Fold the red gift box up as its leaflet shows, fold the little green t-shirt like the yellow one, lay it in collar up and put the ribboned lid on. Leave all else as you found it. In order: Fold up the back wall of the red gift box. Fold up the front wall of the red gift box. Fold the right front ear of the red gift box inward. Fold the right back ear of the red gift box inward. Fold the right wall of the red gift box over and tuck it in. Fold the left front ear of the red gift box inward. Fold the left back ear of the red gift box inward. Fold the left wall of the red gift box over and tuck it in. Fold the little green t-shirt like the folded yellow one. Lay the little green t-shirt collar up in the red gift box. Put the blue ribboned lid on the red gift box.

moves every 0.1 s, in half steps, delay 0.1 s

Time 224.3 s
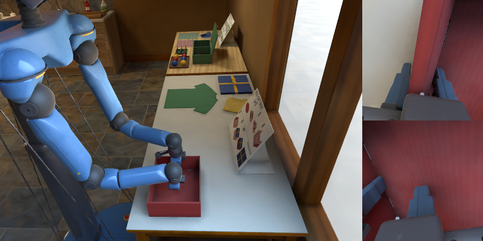C534 R476739468498587550492550414000e399680429 L479739498502596527494527404036e409678521

L497504497
L497500497497500500503
L498496499496500502500
L500494497494500500503
L500492497493500499500
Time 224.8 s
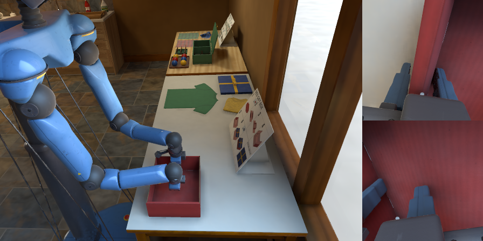C534 R476739468497586550492550414000e399680429 L479739497501597525494525403038e408679521

L498492499494500500500
L498496499496500502500
L501498498
hold
hold
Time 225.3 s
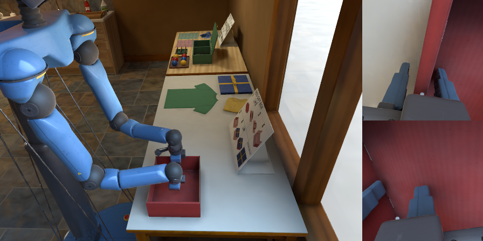C534 R476739468497587550492550414000e399680429 L479737496501598521494521402040e408679522

R500488497497500500510 L498490499496500499504
R500478494494500498500 L500478497493500499507
R498474493491500498500 L500474497492500501500
R499472492488500498511 L500472497492500501510
R502470488487500500500 L500470497492500501500
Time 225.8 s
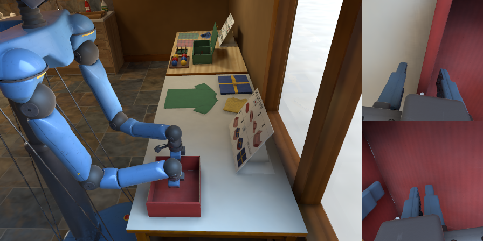C534 R476734466498589546493545411016e398680429 L479732496501599516494516401050e407679523

R499470486486500498509 L500468497492500501503
R499470483483498499500 L500468497490500499500
R498468480482498500510 L498466496492500501504
R501466477480500499500 L498464496490500502500
R501466474476500498511 L500462497490500502503
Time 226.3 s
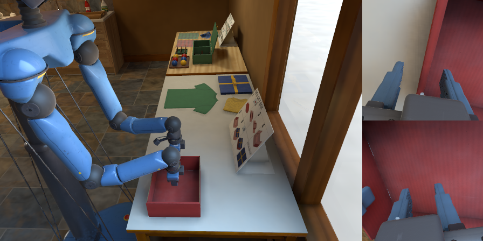C534 R476725462499595531494531405036e399680430 L479723495501600507494507400057e407679524

R499466470474500499500 L500462497492500501500
R497464469472500500513 L500464497493500499500
R500462466470500498500 L500476500494500500500
R500462466472500500500 L500492500
R500476479482500500500
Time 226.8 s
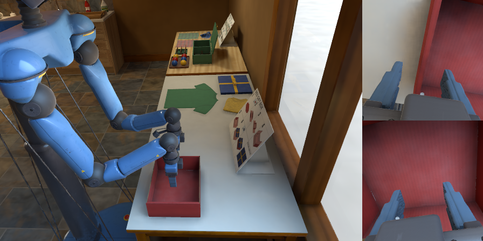C534 R476715453501600505494506400060e401679432 L479715495500600500494500400060e408679524

hold
hold
hold
B500501500
B501506501
B502512502
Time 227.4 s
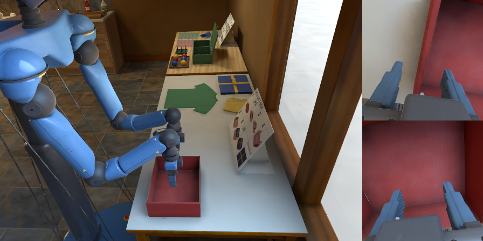C534 R476713451501600500494500400060e402679432 L479715494500600500494500400060e408679524

B504518503
R500500506 B505524505
B506531506
B506536506
B507541507
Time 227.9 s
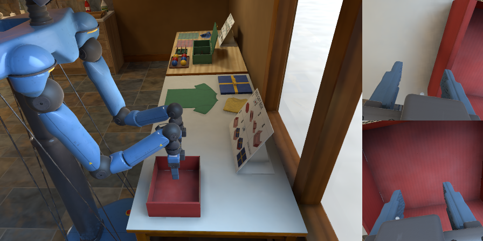C534 R479713464501600500495500400060e405679444 L481715507500600500495500400060e410679536

B508546508
B509550509
B510554510
B510558511
B511562511
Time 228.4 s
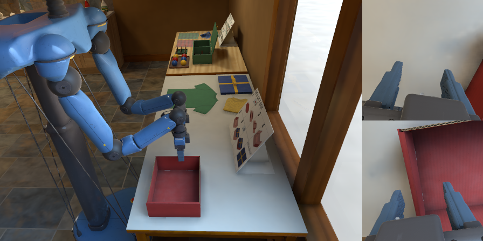C534 R486713493501600500499500400060e412679471 L486715537500600500499500400060e414679563

B512565512
B512567512
B512568513
B512570513
B512571513
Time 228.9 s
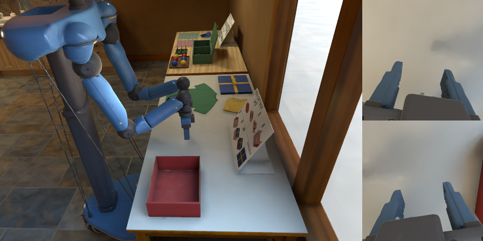C534 R493713535501600500503500400060e421679509 L492715578500600500503500400060e419679601

B512571512
B513570513
B513569513
B512568512
B511566512
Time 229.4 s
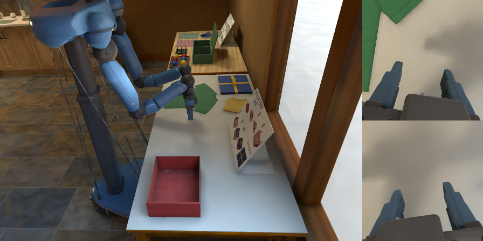C534 R499713581501600500508500400060e428679551 L495715624500600500508500400060e421679643

B511563512
B511560511
B510557510
B509553509
B509549509
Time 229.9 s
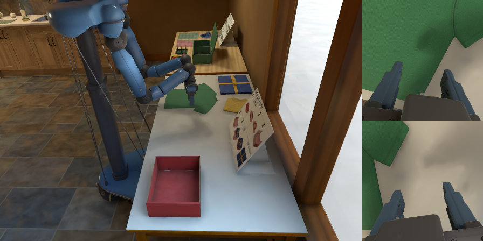C534 R502713621501600500512500401060e433679588 L497715664500600500513500401060e422679680

B508544508
B507539507
B506534506
B505528505
B504522504
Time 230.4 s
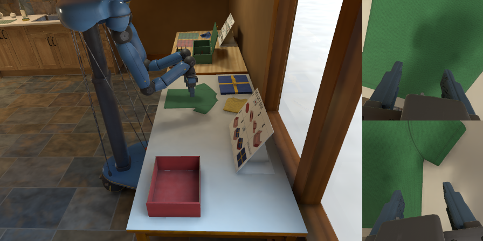C534 R503713648501600500515500401060e435679614 L497715691500600500516500401060e421679705

B503515503
B502509502
B501504501
hold
hold
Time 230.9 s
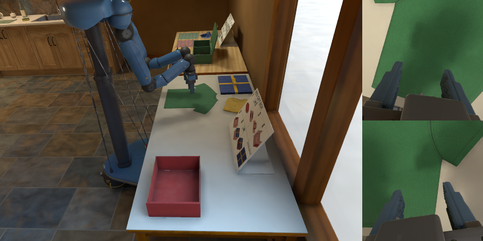C534 R504713657501600500516500401060e436679622 L497715700500600500517500401060e421679713

hold
hold
hold
R516508477500506500493 L477504478500504500495
R533518455500512500486 L452508455500508500490
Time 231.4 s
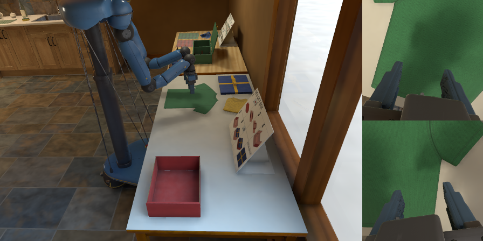C534 R504713657501600500516500401060e436679622 L497715700500600500517500401060e421679713

R537522447500514500500 L444510445500508500500
R534522450500512500481 L446510447500508500485
R533524455500512500500 L447514448500510500500
R529524459500510500495 L448518446499510502495
R528524463500510500500 L447518442499508502500
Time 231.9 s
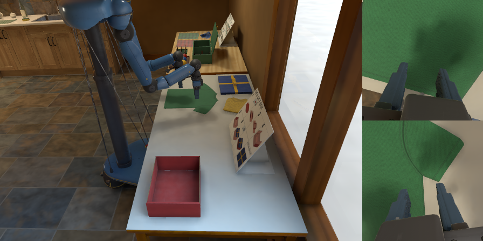C534 R513719644500600501505501400041e439679619 L483718686500600501508500400045e410681712

R525524467498510499497 L444520440500508500496
R522524471498508499500 L440524434500510500500
R518526476500506500500 L442526433497510500496
R515526479500506500500 L445528435497510500500
R511526483500504500497 L449530442499508502500
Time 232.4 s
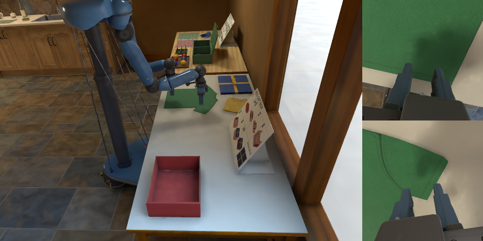C534 R520727636500600500497500400033e442678617 L467724668500600500500500400032e403682713

R509526489 L462532452499506502500
R504528493500502500500 L473532464500504500500
R501530496 L484534476
R500532500 L492538485
R499530502 L496536492
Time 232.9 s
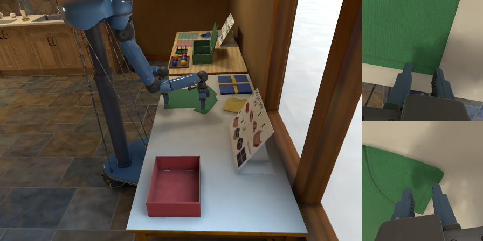C534 R522735633500600500494500400030e443677617 L458733656500600501495501400032e401682712

R499524502 L498530493
R500518500 L498522496
R500512500 L498514499
R500508500 L500508500
R500504500 L500504500500500500497
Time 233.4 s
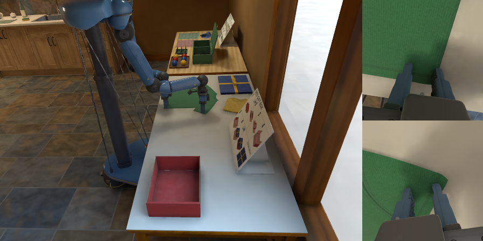C534 R522741633500600500494500400030e443677617 L457741655500600500495500400032e401682712

hold
hold
hold
hold
hold
hold
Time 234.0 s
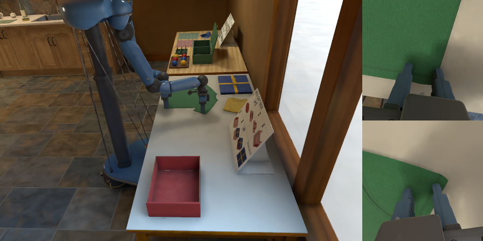C534 R522741633500600500494500400030e443677617 L457741655500600500495500400032e401682712

hold
hold
R500502503500500500495 L500502503499500502497
R500502503500500500490 L500502503499500502491
R500502503500500500490 L500502503
R500502503 L499502504500500500497
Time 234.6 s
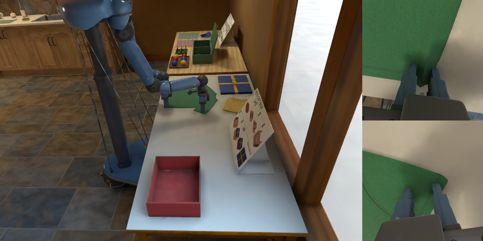C534 R522741633500600500494500400030e444677617 L457741655500600500495500400020e401682712

R500502506 L500502506
R499502504500500500493 L500502506500500500497
R500502503
R500502503500500500490 L499502504500500500496
R499502504 L500502506
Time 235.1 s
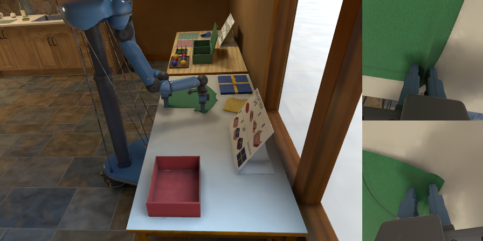C534 R522741634500600500494500400018e444677617 L457741656500600500495500400014e401682713

R499502504500500500497 L500502506500500500497
R499502504 L500502506
R499502504502500501497 L500502506500502500497
R499502504 L500502506
R500502503 L499502504
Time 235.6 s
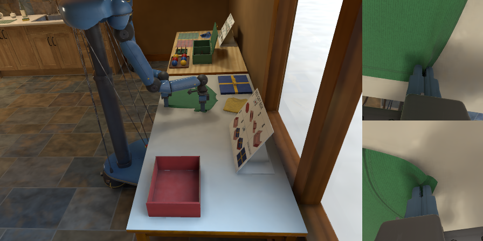C534 R522741635500600500494500400003e444677617 L457741657500600500494500400004e400682713

R500502506 L499502504
L500502506
hold
hold
hold
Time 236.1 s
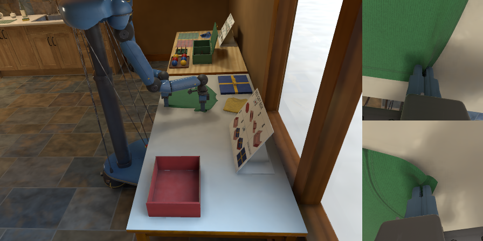C534 R522741636500600500494500400003e444677618 L457741658500600500494500400004e400682714

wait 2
R500490506 L500498503
R499476510 L499492504
R500468513 L499490504
R500468516 L499490504
R501468517 L500490506
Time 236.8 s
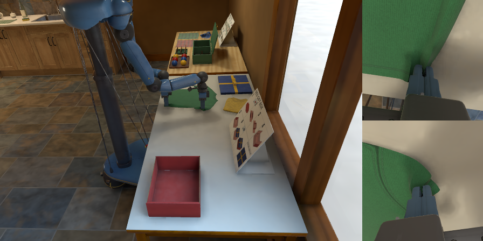C534 R522736638500600500494500400003e444677618 L457740659500600500494500400004e399682714

R500468518 L500488506
R501466524 L500488506
R502466528 L501490508
R501468530 L499490510
R501470533 L499490510
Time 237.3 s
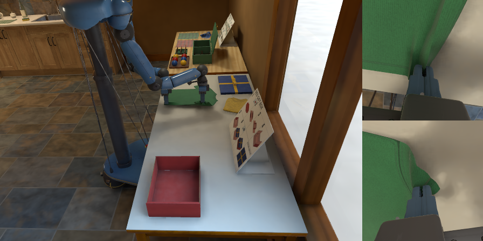C534 R522727644500600500494500400003e446676620 L457737660500600500494500400004e399682715

R503472537 L501492511
R502476538 L501492511
R502480541 L501492511
R502482544 L501492511
R502486544 L500494513
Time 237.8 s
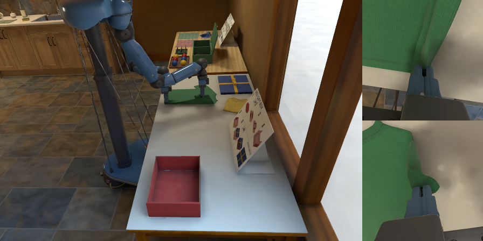C534 R523720655500600500494500400003e449674625 L458734664500600500494500400004e398682716

R503490547 L500496513
R503498547 L501498514
R504502545 L501500514
R502506544 L500500513
R502510544 L500500513
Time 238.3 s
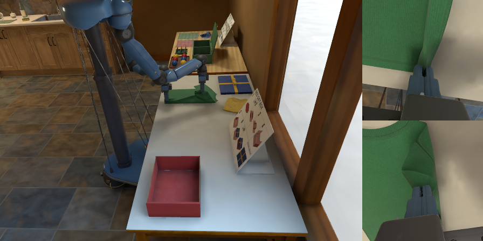C534 R524719667500600500494500400003e453671630 L458734667500600500494500400004e396682717

R501516543 L501502511
R502518538 L501504511
R502522535 L501506511
R503526534 L499506510
R501526533 L499506510
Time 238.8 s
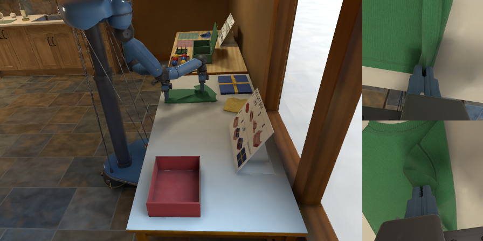C534 R524724678500600500494500400003e456668636 L458735671500600500494500400004e394682718

R501528527 L501506508
R501530524 L500508506
R500530521 L500508506
R500528518 L500508506
R503528515 L499508504
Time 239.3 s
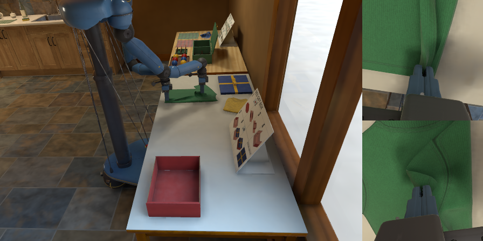C534 R525733685500600500494500400003e459665641 L458737673500600500494500400004e393682719

R501528511 L500508503
R499524510 L500506503
R499514507
hold
hold
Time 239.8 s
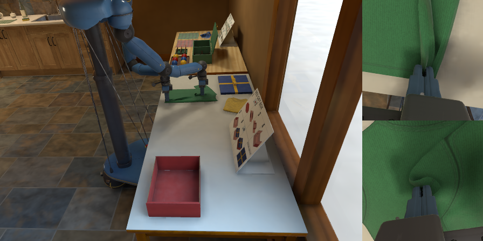C534 R525739688500600500494500400003e461663643 L458738673500600500494500400004e393682720

hold
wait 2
R499486489 L500498497
R498474477 L500496494
R498474475 L498496493
R500480479 L500496494
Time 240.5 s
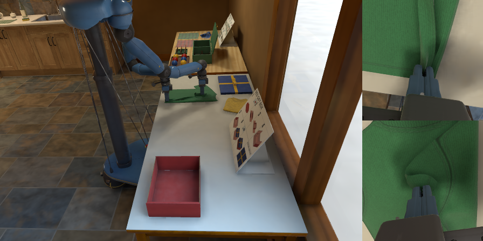C534 R524735685500600501494500400003e459665641 L458738673500600500494500400004e393682719

R500486482 L501498496
R500492484 L500498497
R497498487
R499504489 L500500500
R499508492
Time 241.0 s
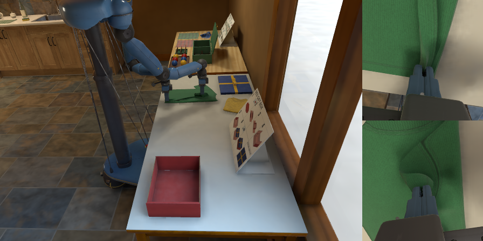C534 R524733681500600500494500400003e457667638 L458737672500600500494500400004e394682719

R500510494
R500512500 L500502500
R500514506
R501516511 L500504500
R501518514 L500504500
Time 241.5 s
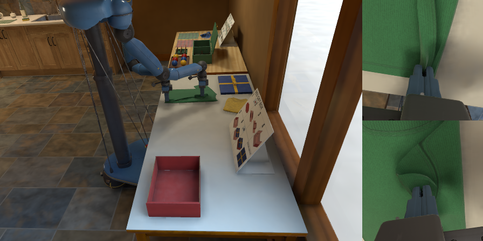C534 R524736680500600500494500400003e457667638 L458738672500600500494500400004e394682719

R499512510
hold
hold
hold
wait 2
R501498511
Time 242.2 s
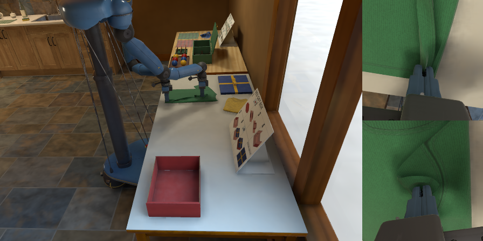C534 R524738682500600500494500400003e458666639 L458738672500600500494500400004e394682719

R503498521 L500500503
R502498523 L499498504
R500498521500500500510 L500498506500500500510
R500498518500500500506 L501500508500500500506
R501496517500500500522 L499500510500500500521
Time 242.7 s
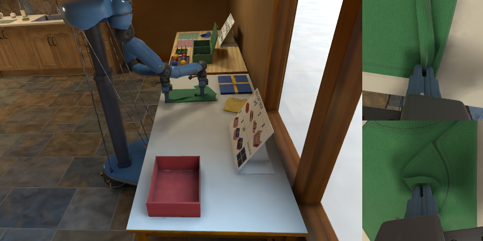C534 R525738686500600500494500400003e460664642 L458738673500600500494500400004e393682719

R501498514 L499498510
R503500513500500500531 L500498513500500500530
R501500511 L500500516
R500498513 L500500516
R500498516 L501498517
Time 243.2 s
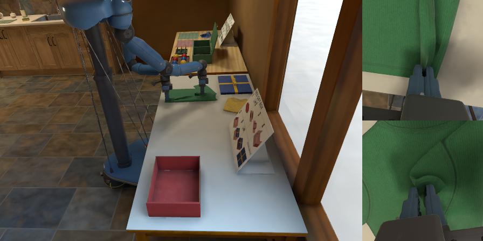C534 R525738690500600500494500400013e462661645 L458738676500600500494500400010e392682720

R502498520500500497500 L502498520
R501498524501500496500 L500498521
R502498525501500496500 L500498521
R504498524500500494500 L501498524
R503496521500500494500 L502496525
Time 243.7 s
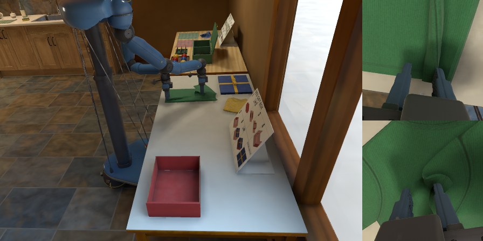C534 R525737696502600500494500400034e463658649 L458738681500600500494500400034e389682721

R503496515500500494500 L502496525
R502494510500500494500 L502494523
R498488506500500494500 L502488520
R494480500500500494500 L502478520
R490466499500500494500 L503464518
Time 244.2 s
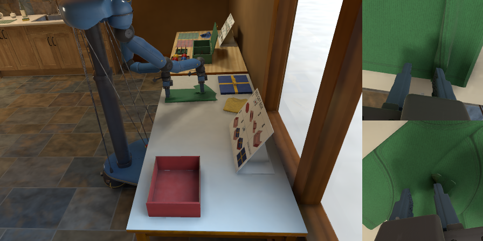C534 R526736700507600499494500400034e462658651 L459736688500600500494500400034e387682722

R486454498500500494500 L504454517
R481446497501500493500 L506446515
R481446497500500494500 L504444514
R488466498 L504464508
R496488499498500499500
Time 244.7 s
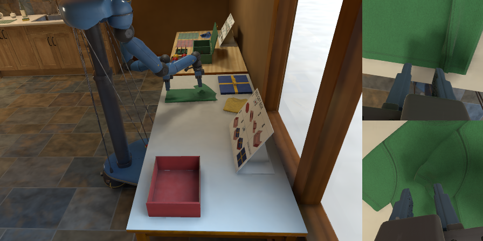C534 R522723700513599499494500400034e454665647 L460723693500600500494500400034e387682721

hold
hold
L500500500
hold
B500502497
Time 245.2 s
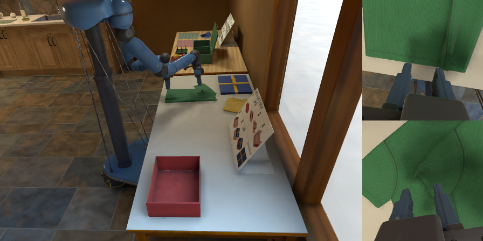C534 R521722699514599499494500400034e454665647 L461722693500600500494500400034e388682720

B499509490
B499519479
B498528468
R499500507500500500500 B498537459
B498544452
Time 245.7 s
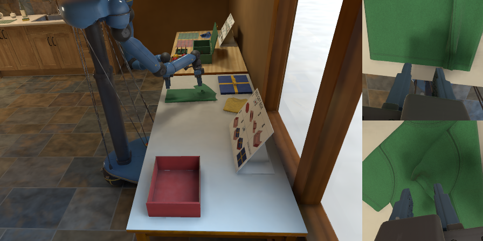C534 R522722697514599498487500401034e451665649 L461722696500600500486500401034e390682727

B498548447
B499550444
B499550443
B499549444
B498546447
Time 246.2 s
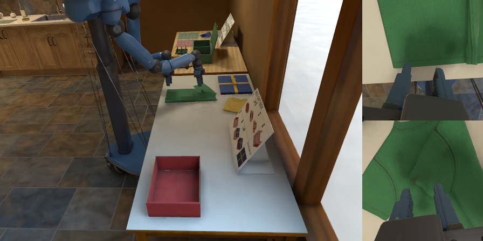C534 R523722696513599495466500406034e444665662 L462722707500600500466500406034e399682751

B498541454
B498534462
B499525471
B499516480
R500500494 B500507491
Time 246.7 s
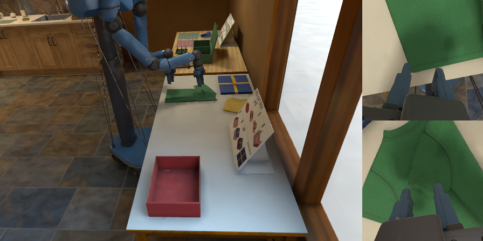C534 R523722694512599493453500412034e440665674 L465722714500600499452499412034e410682768

hold
hold
hold
hold
hold
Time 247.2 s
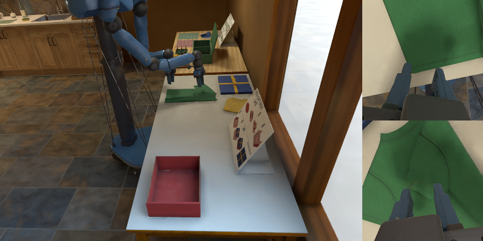C534 R523722693512599494452500412034e440665674 L465722713500600500452500412034e412682769

hold
hold
hold
R472498487502496501500 L515496536500492500500
R447498476503492505500 L532494574500486500500
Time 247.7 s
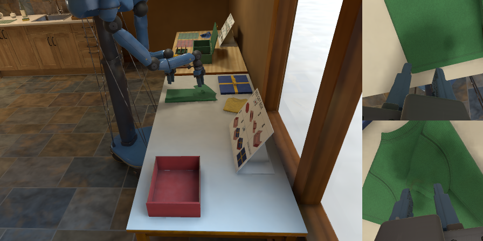C534 R523722693512599494452500412034e440665674 L466722714500600500452500412034e412682770

R436498477503490505500 L537494583500484500500
R436498480503490505500 L541494579501484498500
R436500486502490507500 L546496567501484498500
R438500490500488506497 L549498554503484500497
R439500495500488506500 L554500538503486500500
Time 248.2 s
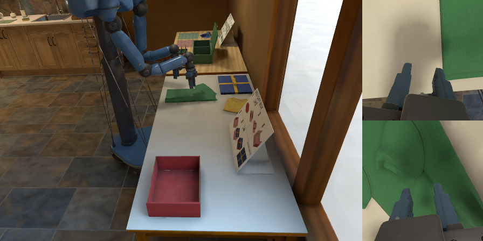C534 R505721688508600497461500408034e426674669 L477721735500600499466499406034e407682769

R438502500502488507500 L556500523501486498500
R434502507502488504500 L562502510500486500500
R430502512502488504500 L569504498500486500500
R428506521500488506500 L579508493501486498500
R427508528500488506500 L587514492501486498500
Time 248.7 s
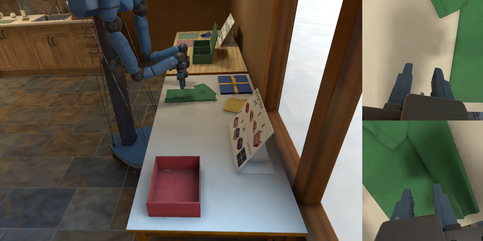C534 R487722689504600499472500404031e412679666 L495721739500600500479500402031e419682763

R431510533502488504500 L589518494500488500500
R435512534502486504500 L586520494500490500500
R444514536500488503500 L572520492500490497500
R451516540500490503500 L558520493500492497500
R460520545500490503500 L542524493500494500500
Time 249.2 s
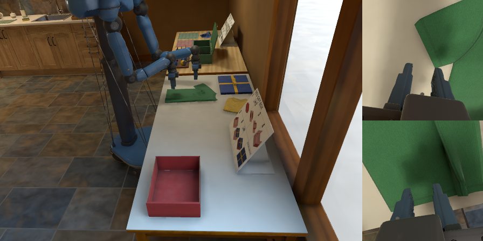C534 R469725698501600500484500401031e399682664 L517727737500600500490500401031e439680757

R468526551502490501500 L532528490500496500500
R474532556500490500500 L524532486498496499500
R475536558500490500500 L520532485
R482536550 L515530489501498498500
R489532538502496501500 L509524492501498498500
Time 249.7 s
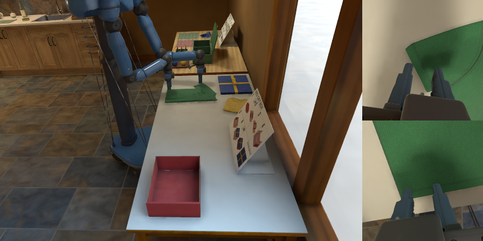C534 R461733713500600500493500400031e397682665 L525735734500600500493500400031e447677755

R494526523 L504520495
R495520512 L501516498
R498516506 L498512499
R499514504 L498510499
R500512503 L499508502
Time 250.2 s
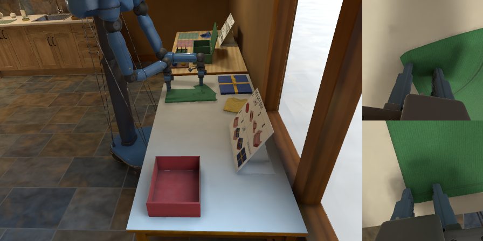C534 R460740718500600500494500400031e398682667 L526740733500600500494500400031e449677754

R499508502 L499504502
R500504500501500498497 L500502500500500500497
R498502499501500498509 L500502500
R498502499500500500500
L500502500500500500496
